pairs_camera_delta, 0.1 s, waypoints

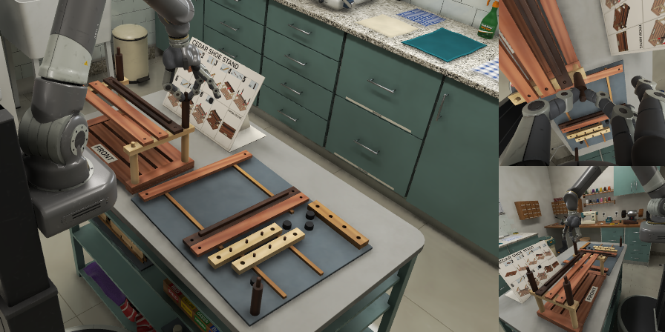R -202 -227 1704, 3 78 63, 94 -23 24, 5, tips 0 -15 174, 30 96 176, 0 13 177, -30 96 176. Base. Camera 1131, 8 -80 -59

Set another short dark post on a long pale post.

position x=+0 y=+0 z=-1 rotation rx=-0.7 ry=+0.1 rz=-0.4 grip=-5 thumb thumb_x=+0 thumb_y=-1 thumb_z=+0 index index_x=+0 index_y=+0 index_z=+0 middle middle_x=+0 middle_y=+1 middle_z=+0 ring ring_x=+0 ring_y=+0 ring_z=+0 | base forward=+0 left=+0 turn_left=+0.0
